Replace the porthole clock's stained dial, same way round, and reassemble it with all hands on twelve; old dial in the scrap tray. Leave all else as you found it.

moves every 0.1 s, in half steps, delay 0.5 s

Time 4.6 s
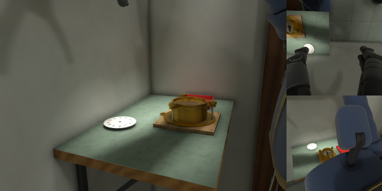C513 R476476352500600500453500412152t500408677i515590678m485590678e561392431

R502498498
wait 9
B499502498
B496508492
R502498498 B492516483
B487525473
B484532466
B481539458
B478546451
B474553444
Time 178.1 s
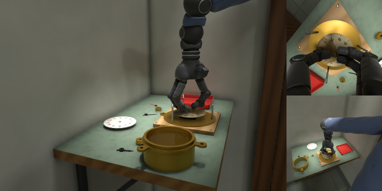C513 R538559434500600500412500452013t500481658i515516660m485517661e643438428

R501498496500396500500
R499500496500398500500e486476484
R499500496500398498500
R499500496502398500500
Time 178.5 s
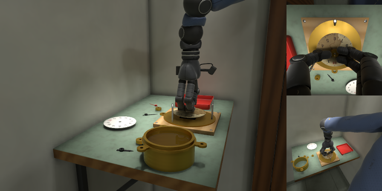C513 R538559434500600500467500406013t500481658i515516660m485517661e641433425

R499500496500398500500e486478484
R499498496500398500500
R499498496500398498500e480474479
R499498496500398500500
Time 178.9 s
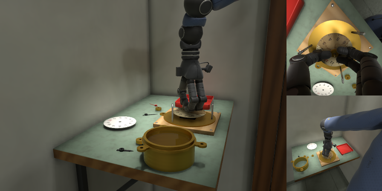C513 R537559434500600500548500412013t500481658i515516660m485517661e638427421

R499496494500400500500e483472478
R499496494500400500500
R499494494502400500500
R499494494502398500500e481472473
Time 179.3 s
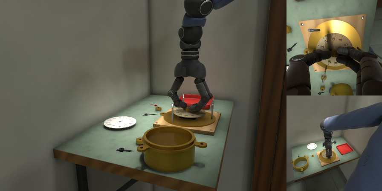C513 R537559434500600500591500459013t500481658i515516660m485517661e635421417

R499492494500398500500
R499492494500400500500
R499492494500398500500e481474473
R499492494500404500500e479474473
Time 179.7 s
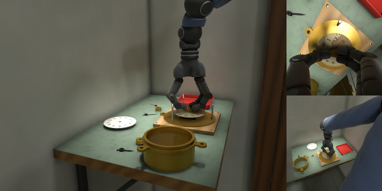C513 R537559434500600500595500530013t500481658i515516660m485517661e632415412

R499488494500440500500e494488487
R499486496e509504505
R500484498e516512514
R498482498500500500500e516512514
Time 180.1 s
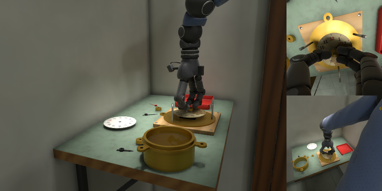C513 R537558434500600500550500587013t500481658i515516661m485517661e628409406

R498478498e517510512
R498478498e515510512
R498484498e509508509
hold
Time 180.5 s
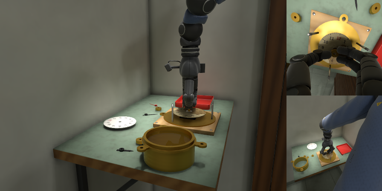C513 R537556433500600500525500597013t500481658i515516661m485517661e629408405

hold
hold
hold
R496476514500518500500e518522520
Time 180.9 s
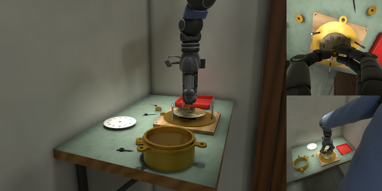C513 R537552433500600500525500597013t500481658i515516661m485517661e632409406

R493456535500542500500e525530529
R489462567500570500500
R485478589502592498500
R482490594500604498500
R483494589502606500500
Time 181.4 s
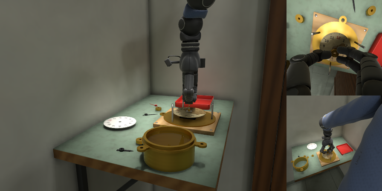C513 R537551434500600500529500596013t500481658i515516661m485517661e633410407

R485498585502608500500
R486498581502606500500e476548533
R486498579502608498500
R486496577502606498500
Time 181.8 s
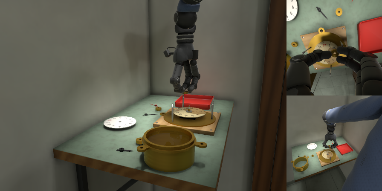C513 R534545451500600499578500562013t500481658i515516661m485517661e633418414

R485498573502604498500
R487498573502602500500e461540521
R486502575502602500500e457540519
R486504577502604500500
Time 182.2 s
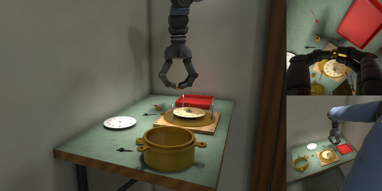C513 R532545469500600499599500488013t500481658i515516661m485517661e629428421

R485528571502606498500t500508496i500491495m500491494
R488550559502604498500
R493574535502600498500
R496584514502594500500e500580534
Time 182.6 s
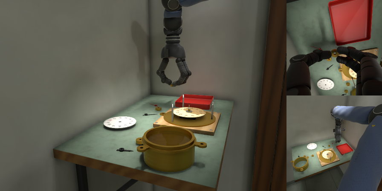C513 R529545485500600499564499423013t500481658i515516661m485517661e622436426

R498574500502570500500e501556522
R499552496502546500500e497526510
R499530496502522500500e494506501
R501516496502508500500e492500499
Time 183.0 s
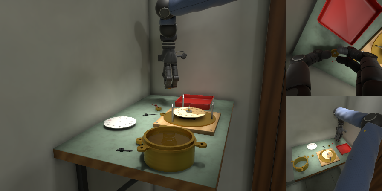C513 R527556498500600499493499400013t500481659i515516660m485517661e616452433

R500506498
hold
hold
Rt500507496i500493496m500493496
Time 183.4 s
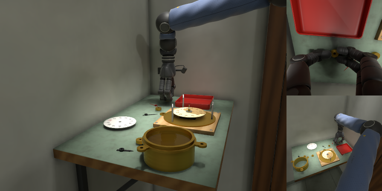C513 R527569498500600500456500410013t500481659i515516660m485517661e616458435

R498498498500498500500t500503499i500497499m500497499
Rt500499500i500501500m500501500
R500498498500500500500t500498500i500502500m500502500
R500494498t500496500i500504500m500504500
R498488498t500495500i500505500m500505500
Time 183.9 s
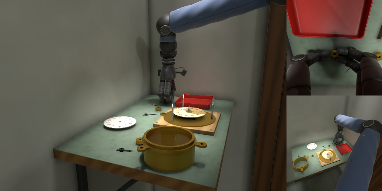C513 R527569498500600500456500410013t500481659i515516660m485517660e616457435

R498478498i500505500
R499474496
R501482496
hold
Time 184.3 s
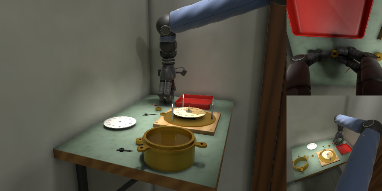C513 R527569498500600500457500410015t500480659i515517660m485518661e616458435

R498498498t500501500
Rm500500499
hold
hold
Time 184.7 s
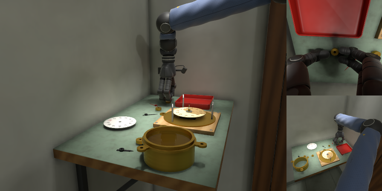C513 R527566498500600500457500410024t500475659i515522661m485522661e616455434

R501470496500504500500t500501500i500498499m500499500
R501440492500508500500t500503498i500496498m500497499e494472487
R503414478500516500500t500501499i500498499m500499499e497440473
R506408456500524500500t500500501i500500501m500500501e512434471
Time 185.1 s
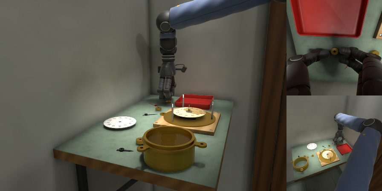C513 R527566498500600500457500410024t500476659i515523661m485522660e616456434

R512430423500532498500i500501501m500501501e536438474
R518464393500538498500t500500501e557454483
R520488377500542500500e565476494
R520496374498544500500e562478492
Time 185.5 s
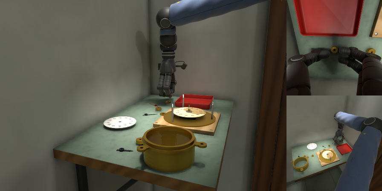C513 R527558498500600500453500412020t500478658i515520659m485521659e617448431

R520500374498544500500e552474488
R518498371498542500500e547482492
R518500375498540500500e546500502
R517506381496536501500e538510505
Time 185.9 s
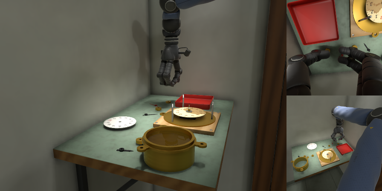C513 R530546480500600501433501426021t500477659i515521660m485521660e628437427

R514518403496528499500
R509526429498518500500
R503528460498510500500
R502524482
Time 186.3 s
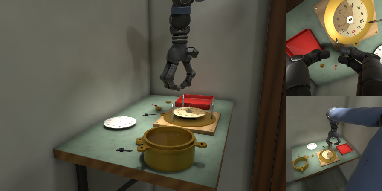C513 R534546454500600502414501450021t500478659i515521660m485521660e639432425

hold
R499502496
hold
hold
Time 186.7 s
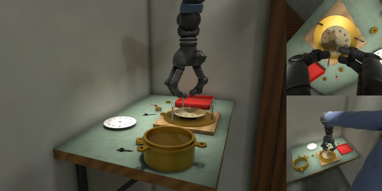C513 R537550437500600501406500466021t500478659i515521660m485521660e643435426

hold
hold
hold
R500508498
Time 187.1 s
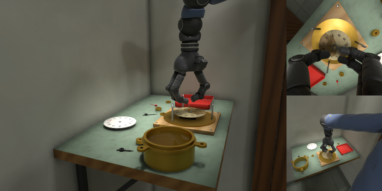C513 R537553436500600500406500467021t500478659i515521660m485521660e643436427

R500518498
R500528498
R500528498
R500524498e497514508
R498516498
R498510498
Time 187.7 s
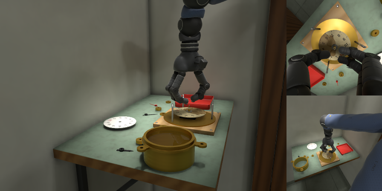C513 R537554436500600500406500467021t500478659i515521660m485521660e643438427

R500508498
hold
hold
Rt500504500i500496500m500496500
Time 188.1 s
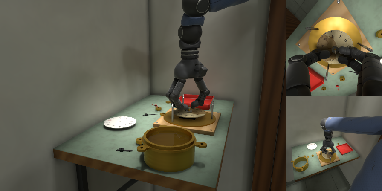C513 R537560436500600500406500467021t500478659i515521660m485521660e642440429

Rt500505500i500495500m500495500
Ri500495500m500495500
Rt500503500i500501500m500495500
Rt500498500i500501500m500495500
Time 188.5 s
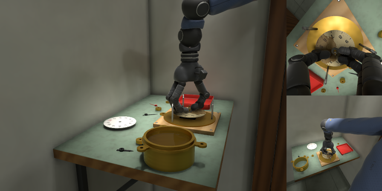C513 R537561436500600500406500467021t500478659i515521660m485521660e642441429

Rm500495500
Rm500495500
Rm500495500
Rt500501500m500500499
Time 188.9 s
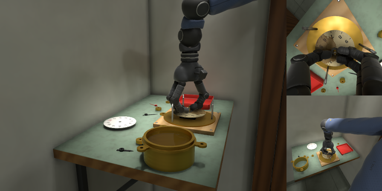C513 R537561436500600500406500467013t500482659i515518660m485516660e642441429

Rt500503499i500498499m500500499
Rt500504499i500497499m500500499
R498494498
R498490498m500499500
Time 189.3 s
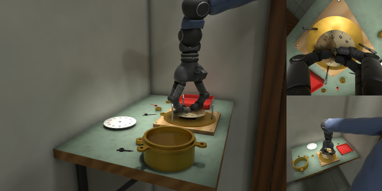C513 R537561436500600500406500467011t500480659i515519660m485509660e642441429

R498488498m500499500
R500486498i500497499m500499500
R500484498t500502499
R500482498m500499500
R498480498i500496499
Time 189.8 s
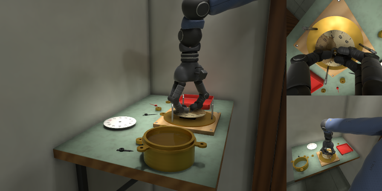C513 R537561436500600500406500467009t500483658i515518660m485510659e642441429

R498476498
R498474498
R498474498t500502499
R499482496i500496498m500499500
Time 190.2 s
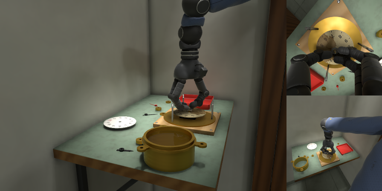C513 R537559436500600500406500467008t500483658i515519660m485509659e643439428

hold
hold
hold
hold
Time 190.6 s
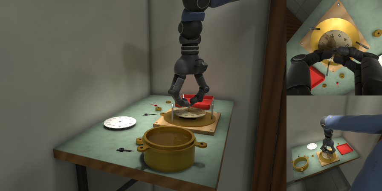C513 R537554436500600500406500467008t500483658i515518661m485508659e643437427

R494478513e497488494
R490460533
R480460564
R472478593e463504503
R468492613500502500500e449510506
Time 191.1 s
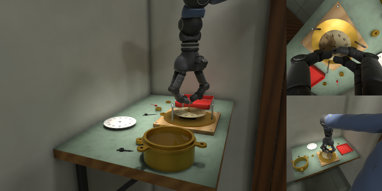C513 R537553436500600500406500467007t500483658i515518661m485507659e643437427

R465496617e439514506
R467498619e433518508
R465498617502500500500e427522507
R465498619e417528506
